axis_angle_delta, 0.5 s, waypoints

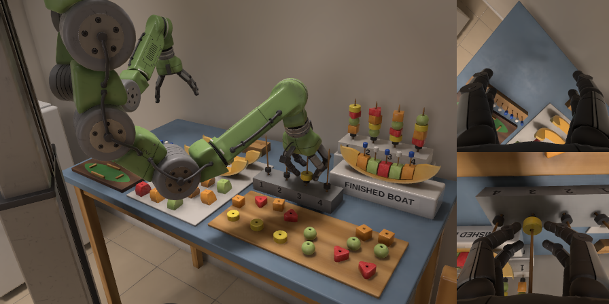R 548 -131 81, 34 20 -92, -50 87 0, 36, tips 18 -26 146, 18 26 146, -18 25 146, -18 -25 146. L 363 479 175, 15 14 -98, 94 -31 10, 126, tips 18 74 147, 18 -74 147, -18 -74 147, -18 74 147. Base. Camera 37 -910 583, 31 85 -43, 92 -38 -8

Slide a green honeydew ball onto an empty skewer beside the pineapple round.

right position: -0.6 -1.7 8.3; rotation: 0.08 0.17 -0.98 2.0; gripper: 3.6; thumb: 0.0 -0.1 0.0; index: 0.0 0.1 0.0; middle: 0.0 0.2 0.0; ring: 0.0 -0.2 0.0
left position: 0.0 0.0 0.0
base: 0.0 0.0 0.0
